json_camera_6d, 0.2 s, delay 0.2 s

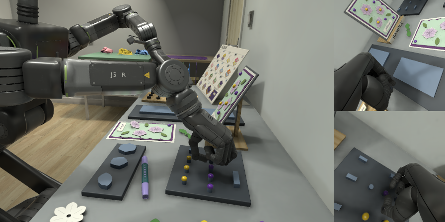R 102 125 556, -3 95 32, 96 12 -27, 7, tips 18 31 106, 18 63 108, 7 43 74, -10 40 66, -22 39 59. L -22 -110 979, -3 95 32, -74 -23 63, 0, tips 21 -44 80, 18 -46 124, 7 -44 75, -10 -40 66, -22 -39 60. Base. Camera 325, 3 -95 -32
{"right": {"position": [0.102, 0.125, 0.556], "rotation": [0.293, -0.299, 0.908, 0.956, 0.122, -0.268], "gripper": 0.007, "thumb": [0.018, 0.031, 0.106], "index": [0.018, 0.063, 0.108], "middle": [0.007, 0.043, 0.074], "ring": [-0.010, 0.040, 0.066], "little": [-0.022, 0.039, 0.059]}, "left": {"position": [-0.022, -0.110, 0.979], "rotation": [-0.674, 0.219, -0.706, -0.738, -0.233, 0.633], "gripper": 0.000, "thumb": [0.021, -0.044, 0.080], "index": [0.018, -0.046, 0.124], "middle": [0.007, -0.044, 0.075], "ring": [-0.010, -0.040, 0.066], "little": [-0.022, -0.039, 0.060]}, "base": [0.000, 0.000, 0.000]}

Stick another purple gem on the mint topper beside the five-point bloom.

{"right": {"position": [0.102, 0.135, 0.559], "rotation": [0.294, -0.299, 0.908, 0.955, 0.121, -0.269], "gripper": 0.007, "thumb": [0.018, 0.031, 0.106], "index": [0.018, 0.062, 0.108], "middle": [0.006, 0.043, 0.073], "ring": [-0.010, 0.040, 0.066], "little": [-0.021, 0.039, 0.059]}, "left": {"position": [-0.022, -0.110, 0.979], "rotation": [-0.674, 0.217, -0.706, -0.739, -0.232, 0.633], "gripper": 0.000, "thumb": [0.021, -0.045, 0.081], "index": [0.017, -0.048, 0.124], "middle": [0.007, -0.044, 0.075], "ring": [-0.010, -0.040, 0.066], "little": [-0.022, -0.038, 0.060]}, "base": [0.000, 0.000, 0.000]}
